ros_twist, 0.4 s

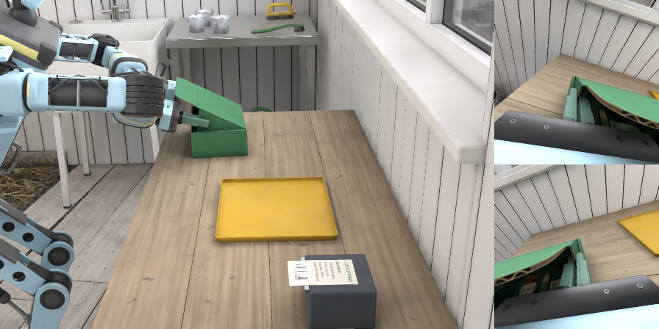R 576 -61 102, 95 -16 -26, -18 -98 -5, 3. L 610 152 107, 96 -13 -25, -12 -99 4, 3. Base. Camera 350 -1670 669, 19 90 -40, 97 -22 -3

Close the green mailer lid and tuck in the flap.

right_twist: {linear: {x: 0.022, y: -0.003, z: 0.061}, angular: {x: 0.09, y: 0.58, z: 0.01}}
right_gripper: {position: 0.004}
left_twist: {linear: {x: 0.020, y: -0.002, z: 0.064}, angular: {x: 0.09, y: 0.58, z: 0.01}}
left_gripper: {position: 0.004}
cmd_vel: {linear: {x: 0.000, y: 0.000}, angular: {z: 0.000}}
